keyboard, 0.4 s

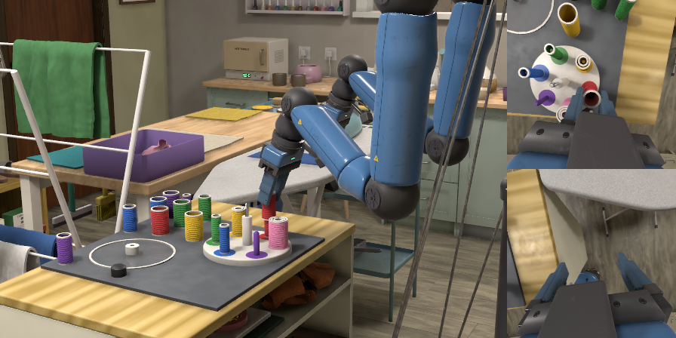R 177 460 2036, -30 94 18, 51 0 86, 94. L 29 488 1693, -28 94 20, 57 0 82, 30. Base. Camera 604, 0 24 97, 100 1 0

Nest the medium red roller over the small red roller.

L> d1 f35 z10
